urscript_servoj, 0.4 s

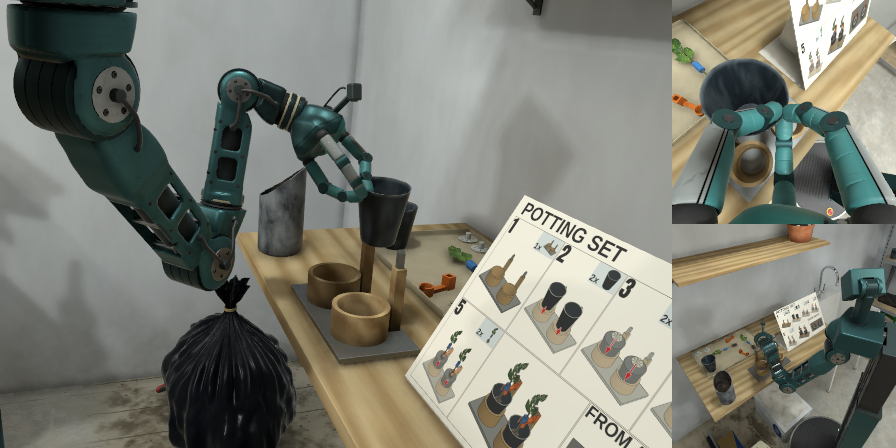R joints -17 32 135 -55 -102 141, 466 -90 1105, 12 -77 -63, -97 5 -25, 0, tips 0 -11 152, 5 3 151, -6 4 150. Torso joints 624. Base. Camera -228 -717 1367, 68 66 -32, 71 -70 7
servoj([-0.3023, 0.5532, 2.3581, -0.9653, -1.7739, 2.4531])
rq_move(255)
set_thumb([0.000, -0.011, 0.152])
set_index([0.005, 0.003, 0.151])
set_middle([-0.006, 0.004, 0.150])
set_torso([0.624])
set_base([0.000, 0.000, 0.0000])

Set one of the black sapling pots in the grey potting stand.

servoj([-0.2415, 0.4231, 2.4079, -1.0718, -1.8470, 2.5151])
set_thumb([0.000, 0.002, 0.145])
set_index([-0.007, -0.005, 0.143])
set_middle([0.007, -0.004, 0.142])
set_base([0.000, 0.000, -0.0002])
